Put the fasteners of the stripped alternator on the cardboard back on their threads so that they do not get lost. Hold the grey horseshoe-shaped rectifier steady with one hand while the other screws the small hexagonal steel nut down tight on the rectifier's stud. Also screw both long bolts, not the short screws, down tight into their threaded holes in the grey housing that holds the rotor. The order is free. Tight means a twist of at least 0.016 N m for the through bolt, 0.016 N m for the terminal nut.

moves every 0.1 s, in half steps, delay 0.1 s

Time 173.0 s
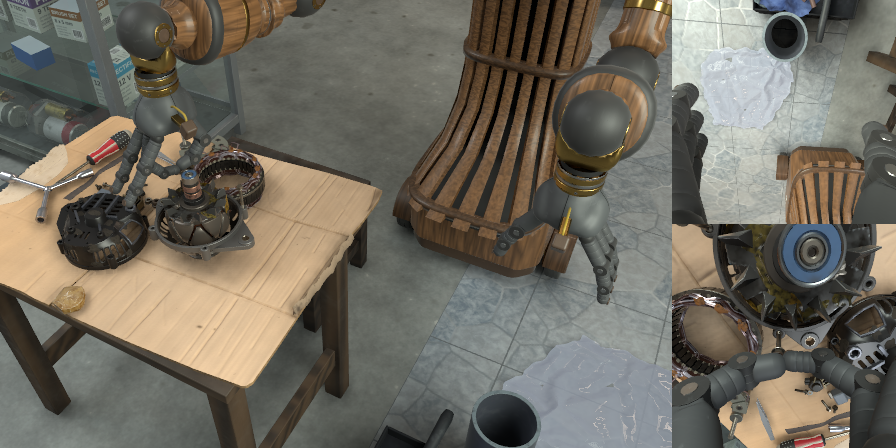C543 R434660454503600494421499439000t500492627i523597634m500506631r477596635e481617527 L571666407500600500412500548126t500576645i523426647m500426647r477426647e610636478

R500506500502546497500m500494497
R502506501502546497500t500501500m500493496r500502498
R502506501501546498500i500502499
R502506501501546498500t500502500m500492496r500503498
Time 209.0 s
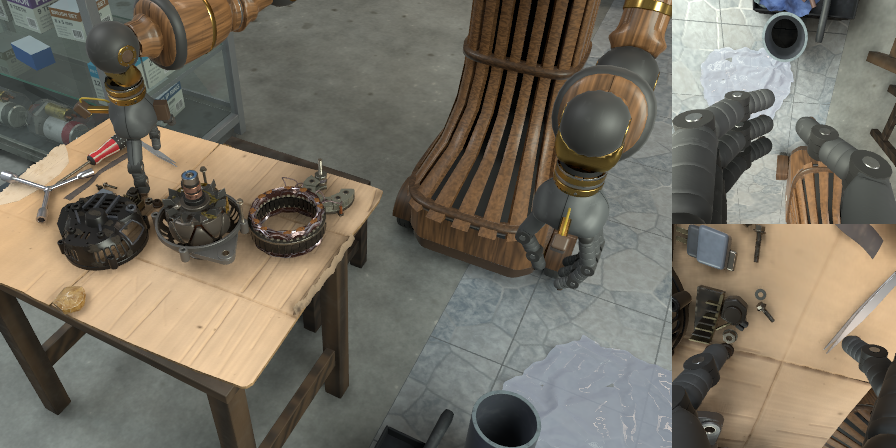C543 R414674479500600509500491600095t500443645i523598634m500556647r477603629e472616537 L571666407500600500412500548018t500519645i523483646m500483646r477483646e610636478

R499514502i500504496
R499518502499502502500
R499518502
R500510500
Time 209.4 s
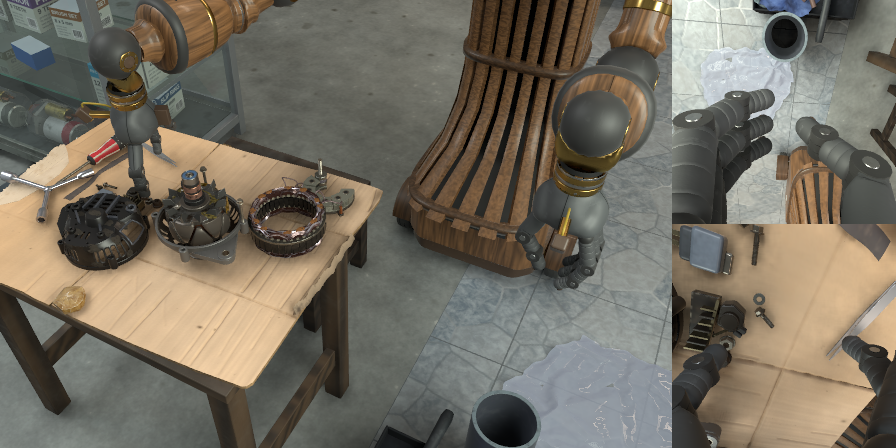C543 R414678479500600509501491600095t500443645i523597634m500556647r477603629e472617537 L571667407500600500412500548018t500519645i523483646m500483646r477483646e610636478

Ri500504497
hold
hold
R500506500i500504496
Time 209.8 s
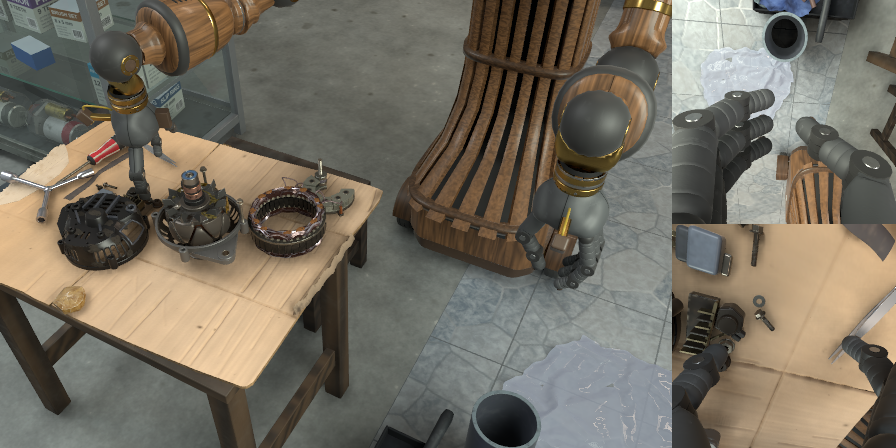C543 R414678479500600509501491600095t500443645i523599632m500556647r477603629e472617537 L571666407500600500412500548018t500519645i523483646m500483646r477483646e610636478

R500510500
Ri500504497
R501502503i500503498
Ri500503497
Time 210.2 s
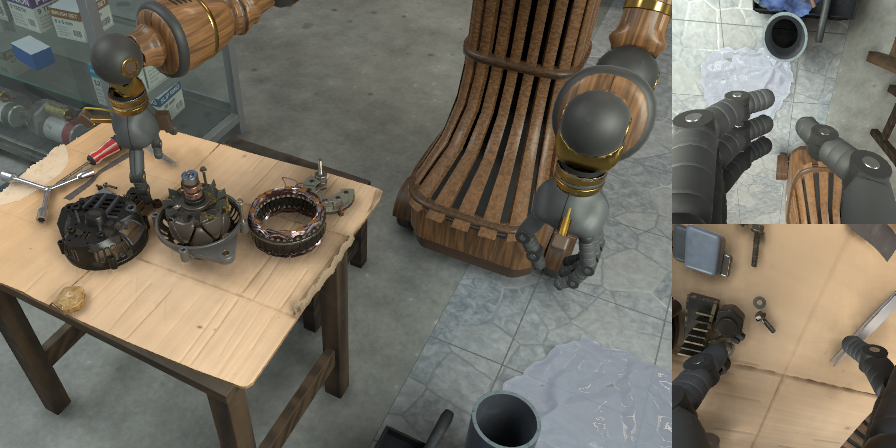C543 R414679479500600508501492600095t500443645i523601631m500556647r477603629e472617537 L571666407500600500412500548018t500519645i523483646m500483646r477483646e610636478

Ri500501499
Ri500502498
R501502503
R503502507
R507502511
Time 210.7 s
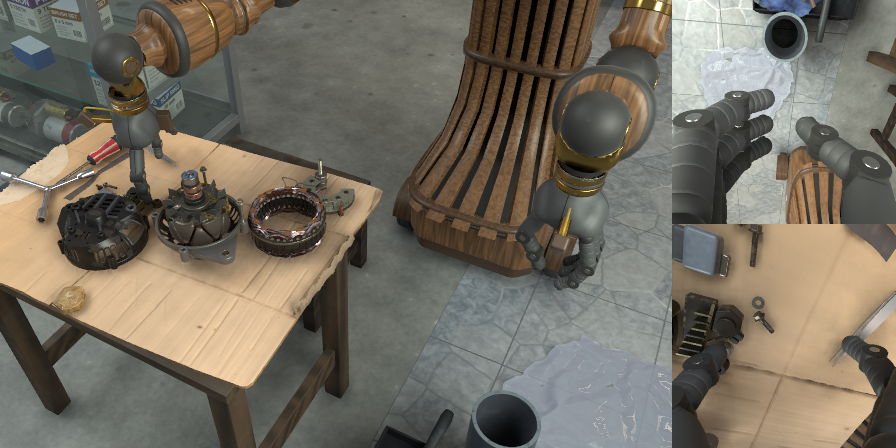C543 R414679479500600508501492600096t500442645i523601631m500556647r477603629e472617537 L571666407500600500412500548018t500519645i523483646m500483646r477483646e610636478

R508502514
R508502517
R507502519
R507502519
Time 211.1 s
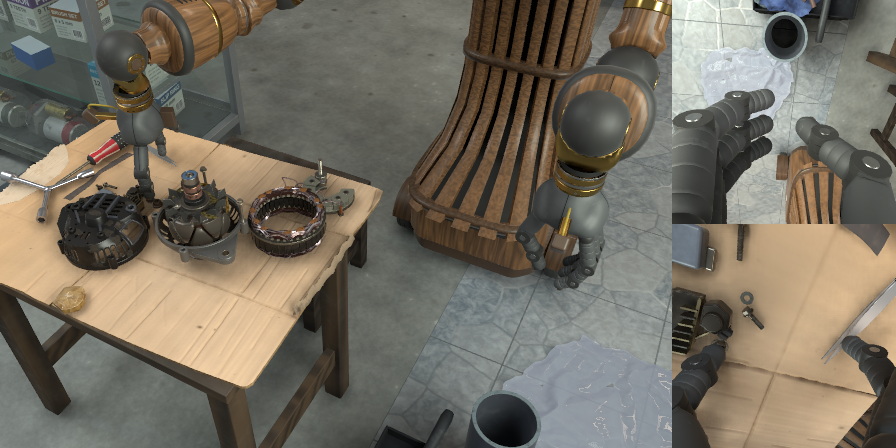C543 R415679482500600508501492600097t500441645i523601631m500556647r477603629e473620541 L571666407500600500412500548018t500519645i523483646m500483646r477483646e610636478

R508502517t500502500
R508502517
R507500516t500503500
R504490512
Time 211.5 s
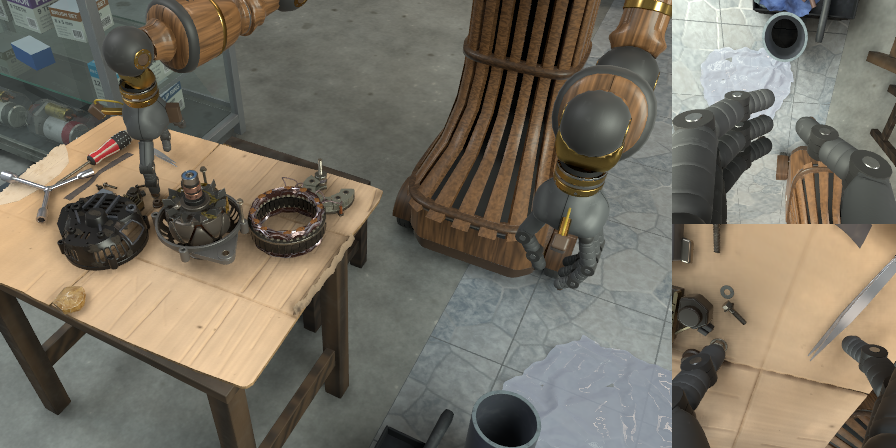C543 R417679485500600508501492600097t500441645i523601631m500556647r477603629e473623545 L571666407500600500412500548018t500519645i523483646m500483646r477483646e610636478

R503478507
R502474501
R500478500t500500501
R500488500t500499500
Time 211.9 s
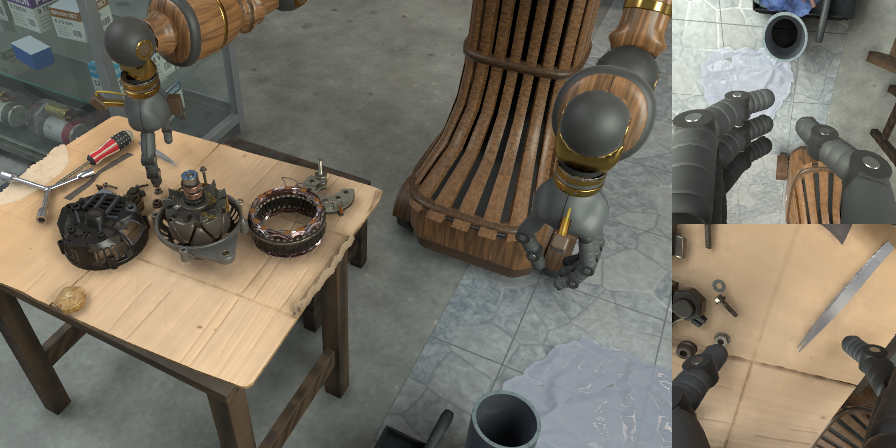C543 R417676487500600508501492600095t500443645i523601631m500556647r477603629e473623547 L571666407500600500412500548018t500519645i523483646m500483646r477483646e610636478

hold
hold
hold
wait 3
R500500496498494499500t500509500i500501499m500493499
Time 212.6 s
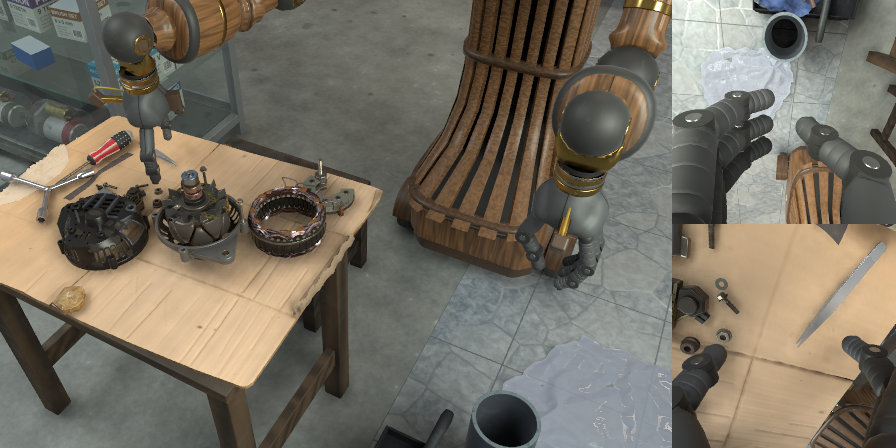C543 R417675487500600509501491600096t500442645i523601631m500556647r477603629e473623547 L571666407500600500412500548018t500519645i523483646m500483646r477483646e610636478

R501500494498488499500t500512500m500489500
R501498491501482498500t500511499m500489498
R499498490501478498500t500507499i500502498m500488492
R498498487498478499500t500505498m500488487
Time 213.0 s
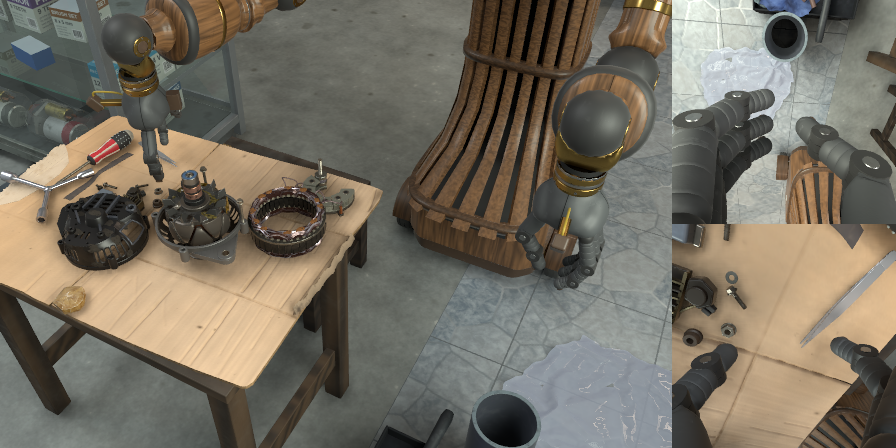C543 R417674485500600509490492599074t500453644i523600631m500544645r477603629e473623546 L571666407500600500412500548018t500519645i523483646m500483646r477483646e610636478

R499500490498478499500t500505496m500488487
R499500490499478497500t500507492m500489492
R500500488499478497500t500510488m500490496
R500500488498478499500t500511489m500491499
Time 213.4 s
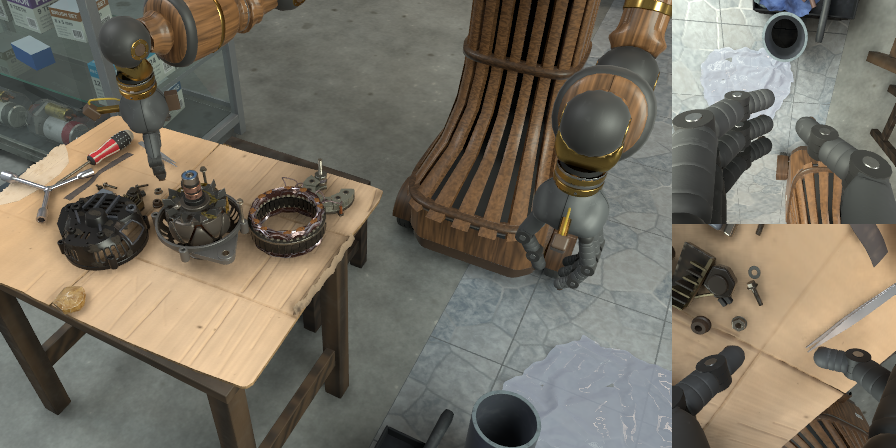C543 R417675483500600508473493596050t500460639i523600632m500529632r477603629e473621543 L571666407500600500412500548018t500519645i523483646m500483646r477483646e610636478

R500500488498478499500t500508492m500492499
R500500488498478499500t500506497
R500502488498478499500t500505499m500495500
R499502490499478497500t500505500m500496500
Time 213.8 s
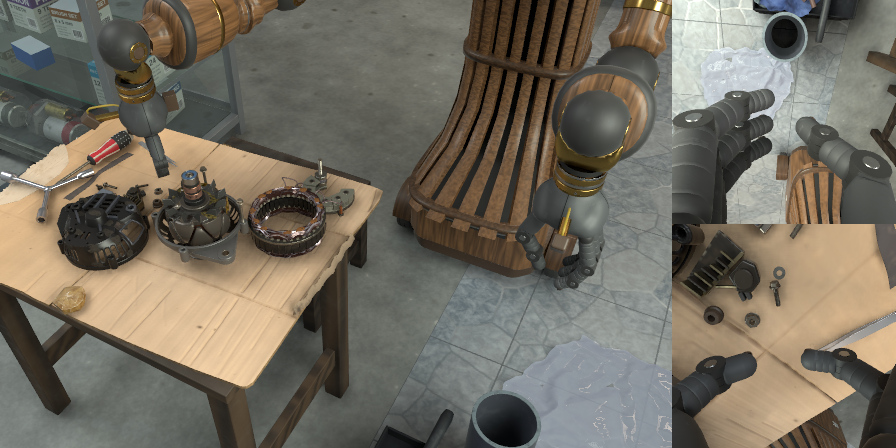C543 R417675480500600507457494590031t500471628i523600632m500520630r477603629e473620541 L571666407500600500412500548018t500519645i523483646m500483646r477483646e610636478

R499502490499478497500t500508500
R499504490498478499500t500506500
R500504488498478499500
R500504488498478499500t500504500
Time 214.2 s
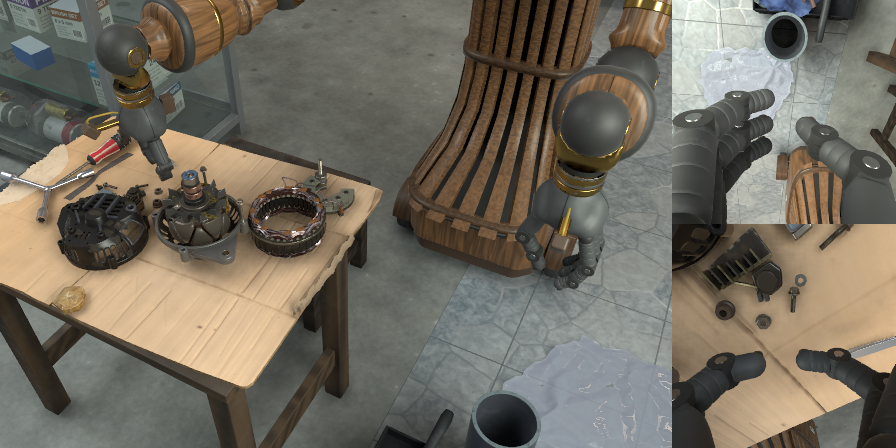C543 R417676478501600506442495581021t500478629i523600632m500517630r477603629e473619539 L571666407500600500412500548018t500519645i523483646m500483646r477483646e610636478

R500504488501478498500t500499500
R500504488501478498500t500501499i500502498m500495498r500498502
R500506488498478499500t500503500i500503497m500500501r500500501
R499506490498478499500t500503499i500502498m500497499r500499501
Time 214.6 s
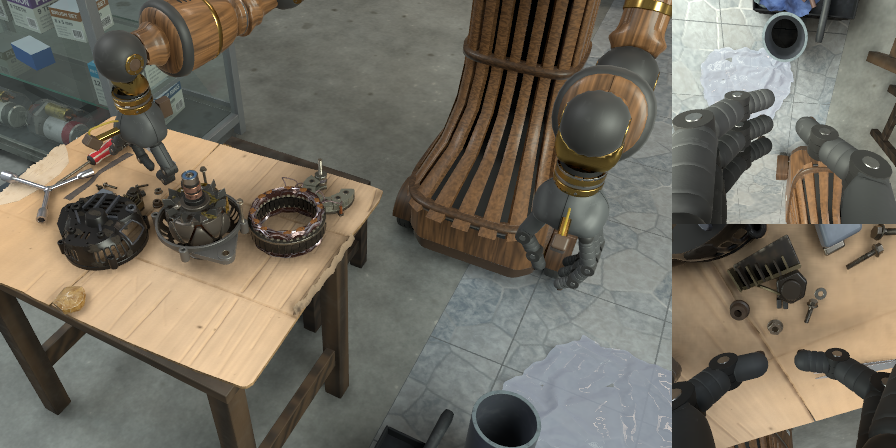C543 R417677475501600506429496570017t500479628i523600632m500514630r477602630e473617535 L571667407500600500412500548018t500519645i523483646m500483646r477483646e610636478

R499504490498480499500t500502501i500504496m500502501r500500499
R499504490498482499500t500501500r500501499
R500502493498486499500i500504496r500503497
R499500497r500503498
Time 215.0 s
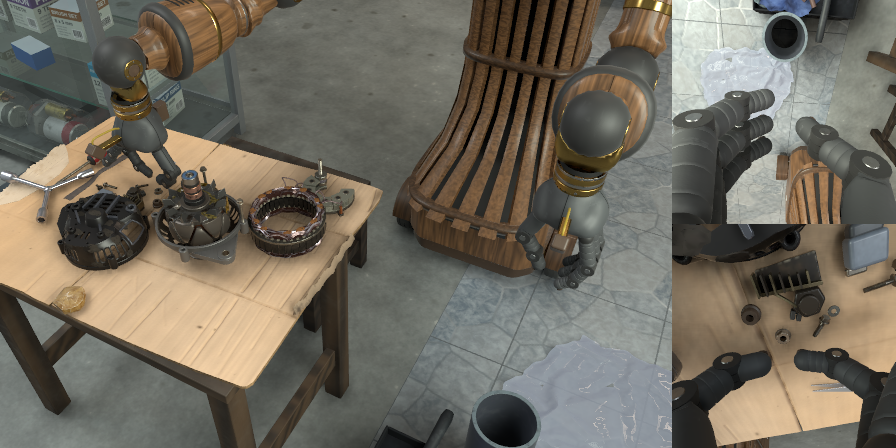C543 R417678473501600505419498559016t500481629i523600632m500515631r477600632e473616533 L571667407500600500412500548018t500519645i523483646m500483646r477483646e610636478

R500500500500498500500r500503497
Rr500502498
hold
R500500500
R500510500
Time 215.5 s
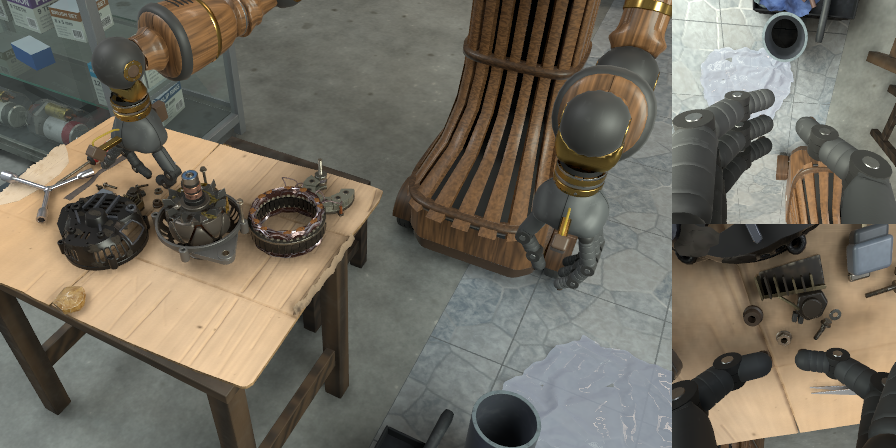C543 R417679472501600505418498557017t500482629i523600632m500516631r477602629e473615533 L571667407500600500412500548018t500519645i523483646m500483646r477483646e610636478

R499518502500502500500
R499520502
R500518500
R500516500
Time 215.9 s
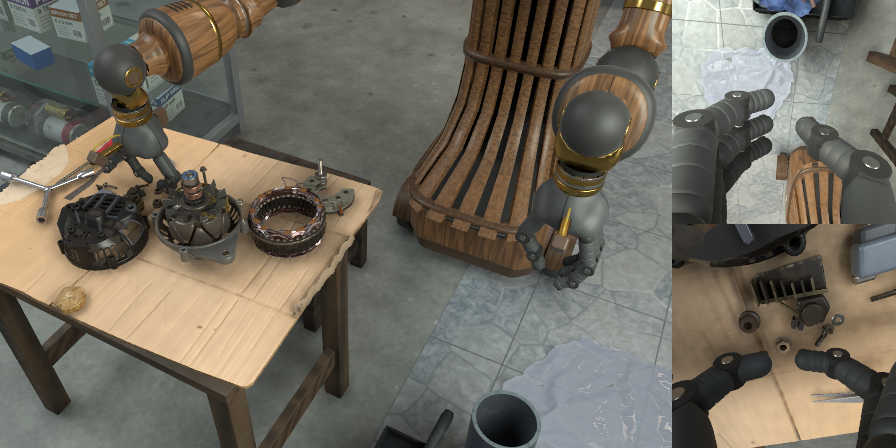C543 R416682473502600505418498558017t500482629i523600632m500516631r477602629e473615532 L571666407500600500412500548018t500519645i523483646m500483646r477483646e610636478

R500512500
R500510500
R500506500
hold
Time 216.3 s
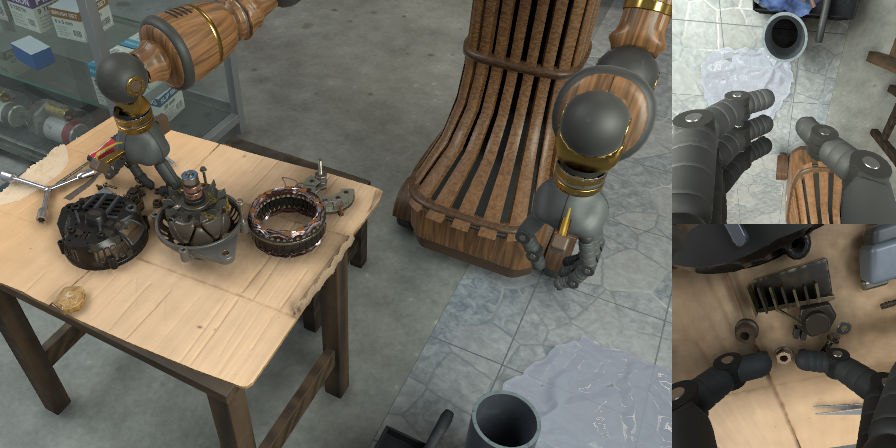C543 R416685473502600505418498558017t500482629i523600632m500516631r477602629e474614532 L571666407500600500412500548018t500519645i523483646m500483646r477483646e610636478

hold
R500502500
R500504500
hold
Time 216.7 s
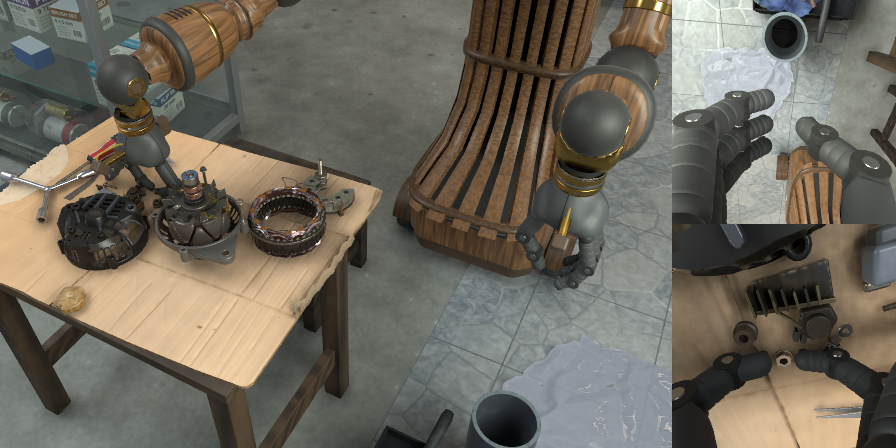C543 R416686472501600505418498558016t500482629i523600632m500516630r477602629e474614531 L571666407500600500412500548018t500519645i523483646m500483646r477483646e610636478

Ri500502498m500501500
Ri500504496
Ri500502498
Ri500503498
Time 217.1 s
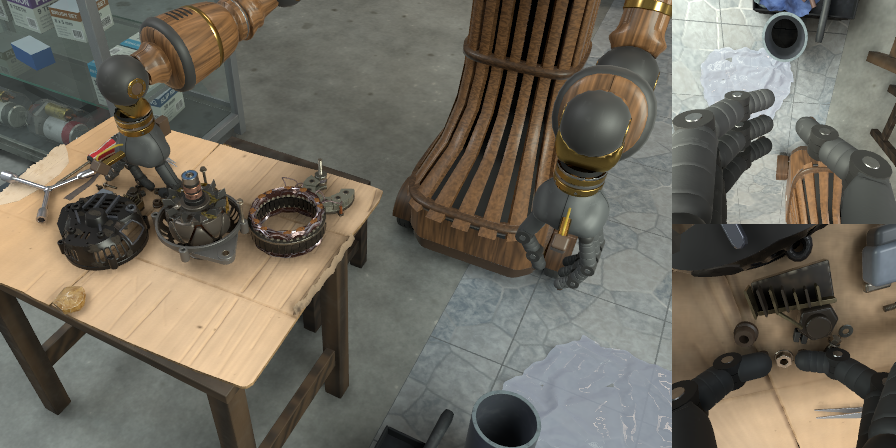C543 R416686472501600505419498558016t500482629i523599632m500516630r477602629e474614531 L571666407500600500412500548018t500519645i523483646m500483646r477483646e610636478

Rt500505501i500503497m500496501
Ri500503497
Rt500505500m500496500
R501502503t500504500m500495500
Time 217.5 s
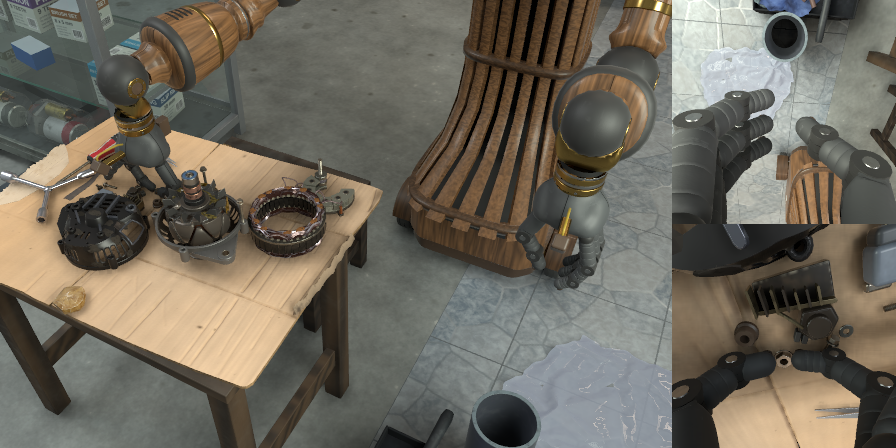C543 R416686472501600505418498558010t500485629i523602630m500513631r477602629e474614531 L571666407500600500412500548018t500519645i523483646m500483646r477483646e610636478

Rt500499499m500498499
Rt500501498i500496503m500495497r500497503
Ri500494505r500494505
Rt500503499i500494505m500495498r500494505
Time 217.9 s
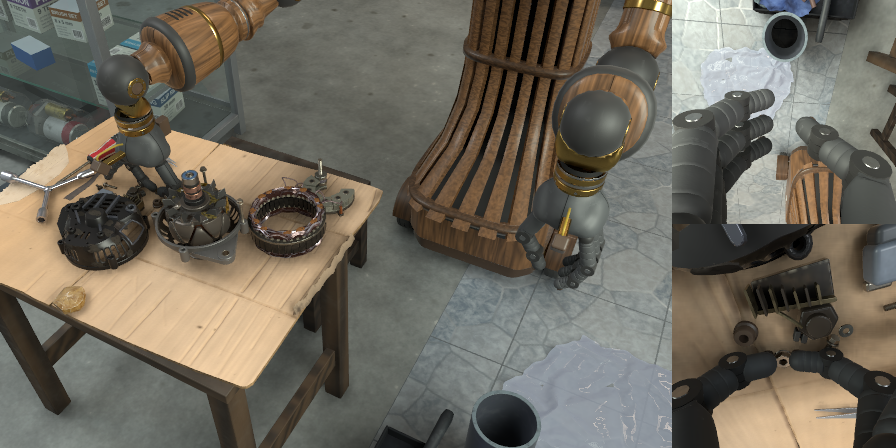C543 R417686473501600505418498558008t500485628i523600631m500511630r477601630e474614531 L571666407500600500412500548018t500519645i523483646m500483646r477483646e610636478

R500500500i500494505r500494505
R500496500i500494505r500494505
R500492500
R500488500t500503499i500493505
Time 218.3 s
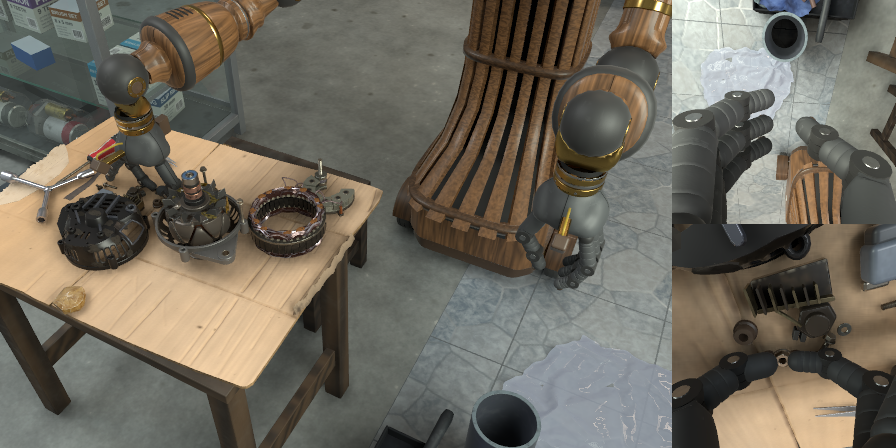C543 R416685473501600505418498558007t500486628i523596635m500510630r477594636e474614532 L571666407500600500412500548018t500519645i523483646m500483646r477483646e610636478

R500482500
R500476500i500494504m500495498
R500472500i500494504
R500472500
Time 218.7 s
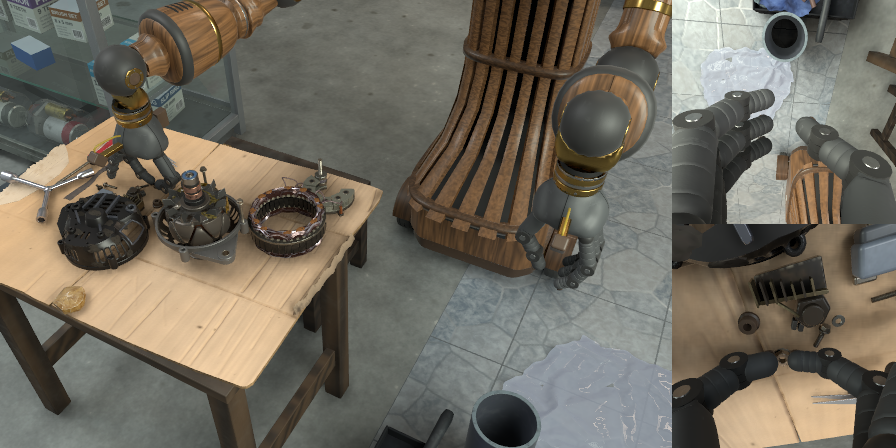C543 R416681473501600505418498558006t500486629i523589640m500510630r477592638e473615532 L571666407500600500412500548018t500519645i523483646m500483646r477483646e610636478

R502478501
hold
hold
hold
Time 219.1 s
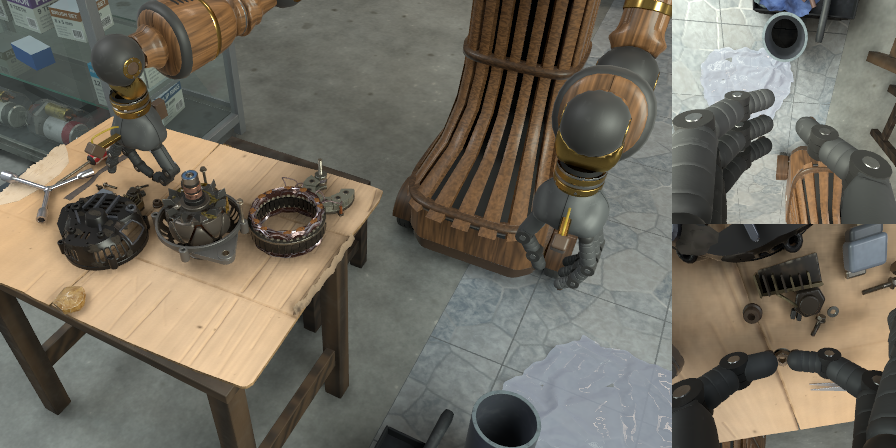C543 R417678473501600505419498558006t500486629i523585642m500510631r477592638e473615533 L571666407500600500412500548018t500519645i523483646m500483646r477483646e610636478

hold
R500496500 L502496501
R500484500e499484497 L500484500e500486500
R500468500e499466497 L500468500e500468500
R500454500e499456497 L499456502e500458500
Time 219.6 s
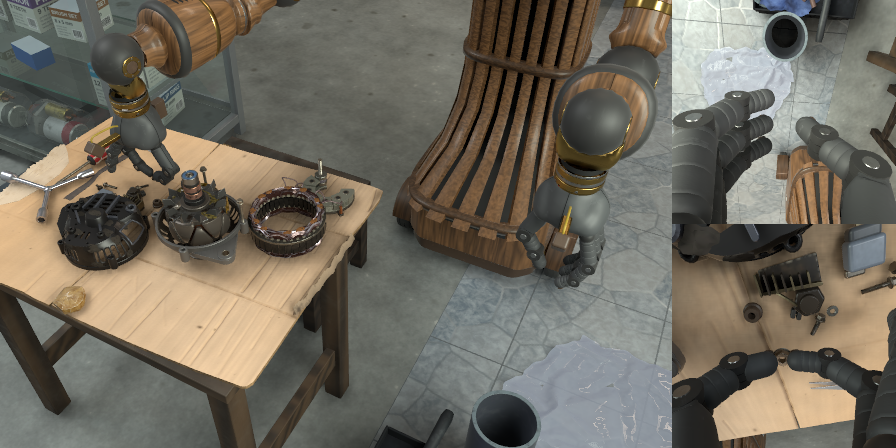C543 R417676473502600505418498558006t500486629i523585642m500510631r477592638e473614533 L571665407500600500412500548018t500519645i523483646m500483646r477483646e610635478

R502448501e500456500 L501448503e498456499
R500448500e500456500 L500448500e499456497
R499454502e498458499 L500452500e499458497
R499458502e500460500 L500458500e500460500
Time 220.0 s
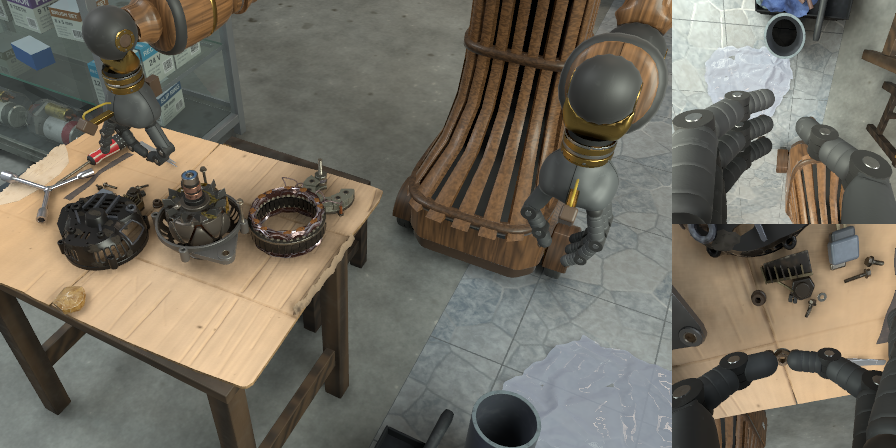C543 R417665473501600505419498558006t500486629i523585642m500510631r477592638e473604533 L571654407500600500412500548018t500519645i523483646m500483646r477483646e610625478

R502460501e501460498 L500460500e500460500
R502468501e502458497 L500468500e501460503
R500484500e500468496 L500484500e502472504
hold
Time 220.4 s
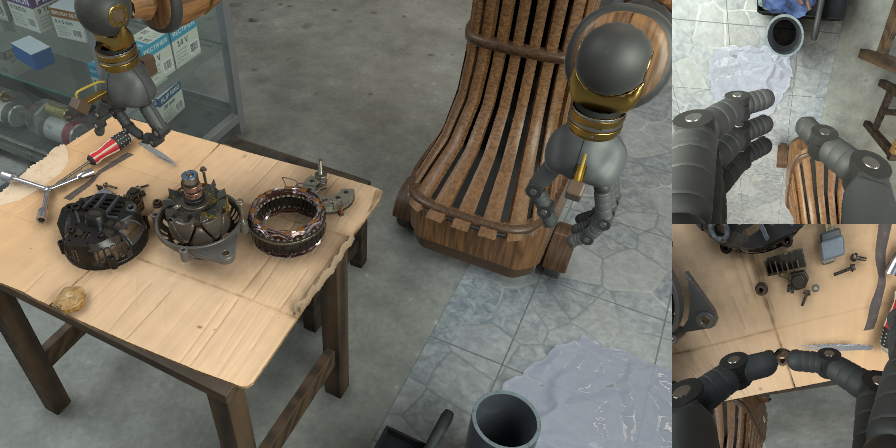C543 R417657473501600505418498558006t500486629i523585642m500510631r477592638e473595533 L571645407500600500412500548018t500519645i523483646m500483646r477483646e610616478

hold
hold
hold
R515498502 L490504505502520504500t500497499i500501500m500501500r500501500
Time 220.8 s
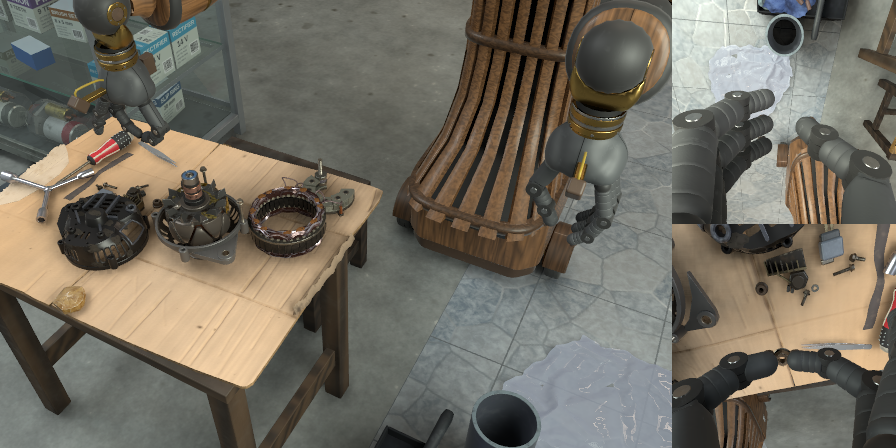C543 R416657473501600505418498558006t500486629i523585642m500510631r477592638e473594533 L571645407500600500412500548018t500519645i523483646m500483646r477483646e610614478

R530500504 L477512511506544509500t500496499
R543502503500502500500 L465520518509562512500t500492497i500503499m500503499r500503499
R552502504 L458524523510574518500t500498499i500501500m500501500r500501500
R555502506 L455524527508580521500t500495498i500503499m500503499r500503499
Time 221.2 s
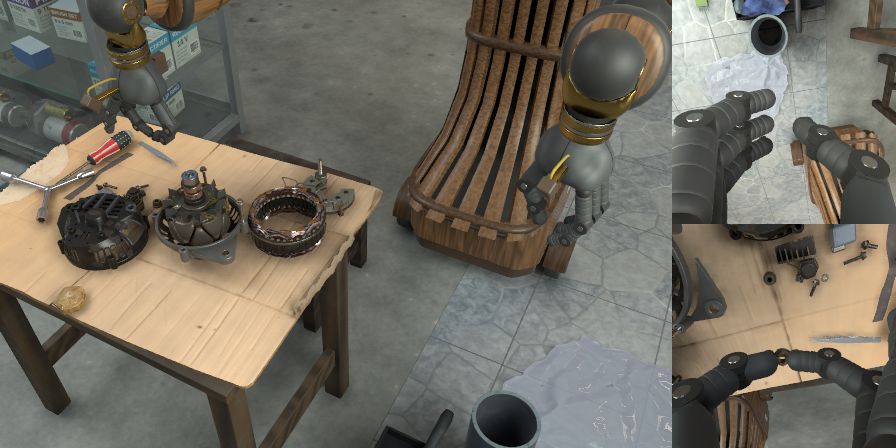C543 R422657473501600505419498559006t500486629i523585642m500510631r477592638e476599536 L566648409495600505430493572013t500515644i523485646m500485646r477485646e609614479

R552502506501502498500 L455522527507580523500t500501500i500499500m500499500r500499500
R553502505 L454522528505578526500t500497500i500501500m500501500r500501500
R553504505500502500500 L455520531504578528500t500503502i500500501m500500501r500500501
R553504505 L457520532502578532500i500500501m500500501r500500501
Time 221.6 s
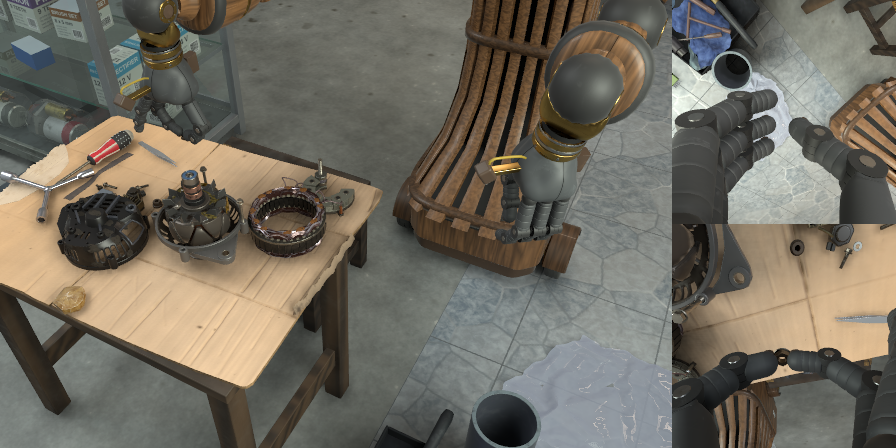C543 R434657474502600505420498559006t500486629i523585642m500510631r477592638e483606541 L556654416484597517487481597010t500513643i523486646m500486646r477486646e606613479

R555502506 L455518531500576535500
R553502505501502498500 L456516534499574537500
R553502505 L455514535497574538500
R553502505 L456512537494572541500t500501500
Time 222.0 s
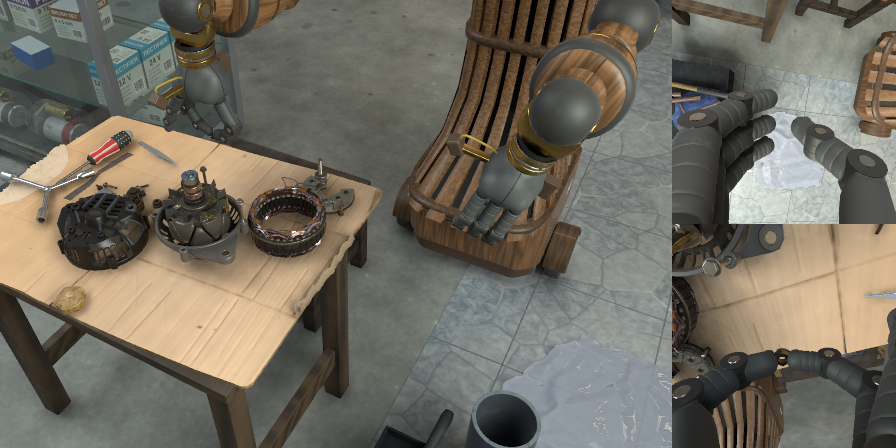C543 R446658475502600505420498561006t500486629i523585642m500510631r477592638e491612544 L545658423474592530548485587012t500515645i523485647m500485647r477485647e604613480

R555504506500502500500 L456510537492570544500
R552502506 L456508537491568549500
R553502505 L456506537490566550500
R553504505503502499500 L456506537487564551500
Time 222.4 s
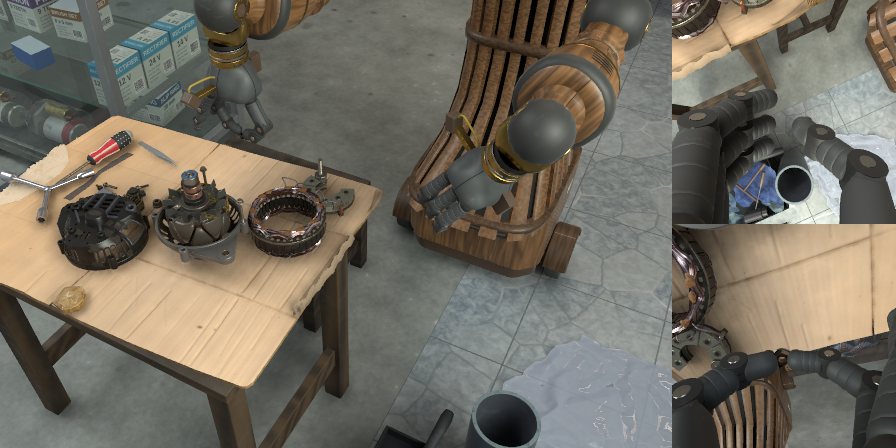C543 R458659477501600505421498561006t500486629i523585642m500510631r477592638e500617547 L535660432464583542586513549013t500516645i523485647m500485647r477485647e601612480

R553506505 L455506538485562554500
R550506503 L456506541484560556500
R547508503 L456504541480556558500
R539508501 L455506543479554560500
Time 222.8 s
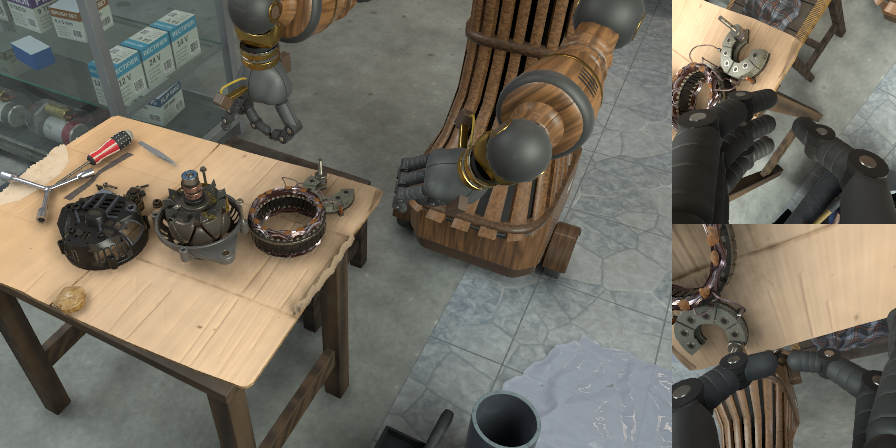C543 R470660478501600506422497562006t500486629i523585642m500510631r477592638e510620547 L525662441455571554585552502013t500516645i523485647m500485647r477486647e598611481

R535508500500502500500 L453510546481550561500
R532508498 L448522550481542557500
R531512500 L449538553482530548500
R532512501 L458546549490516527500
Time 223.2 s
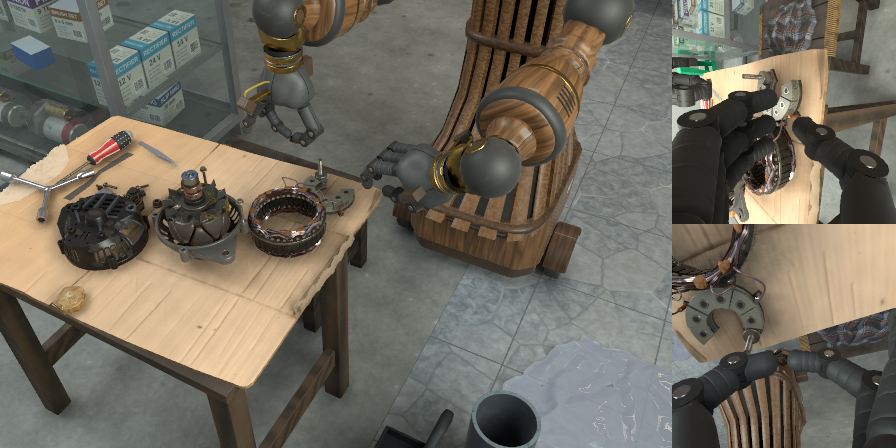C543 R478662478501600506422497563006t500486629i523585642m500510631r477592638e518622548 L514664451448558563548581466013t500516645i523485647m500485647r477486647e593609482

R532510498 L470544540496506507500
R532510498 L485526521
R531512500 L496508507
R526510500
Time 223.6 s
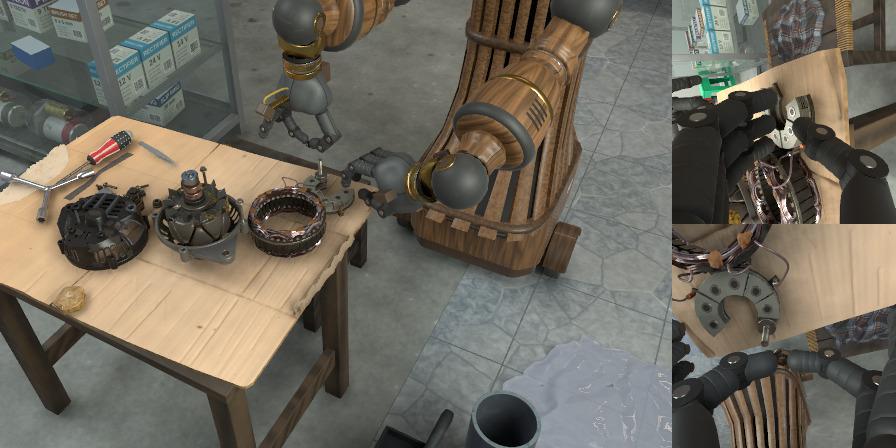C543 R485665477501600506422497563006t500486629i523585642m500510631r477592638e525623548 L506673460446554564535584459013t500516645i523485647m500485647r477486647e589607482

R519506500
R510502499
L500500500
R500500500
